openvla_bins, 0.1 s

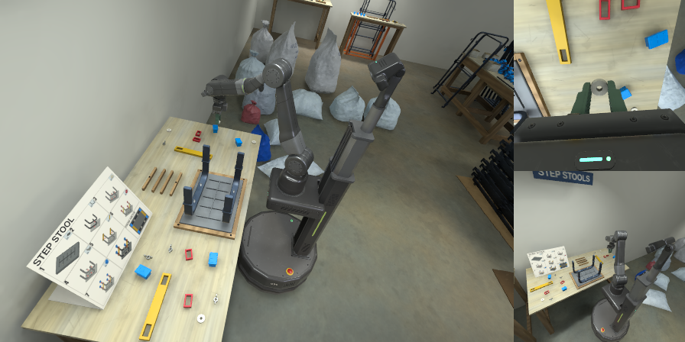R -222 -289 1493, -16 71 68, 13 -67 73, 26. Base. Camera 1047, 16 -71 -68

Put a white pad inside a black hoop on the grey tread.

127 134 108 128 128 128 1 128 128 128
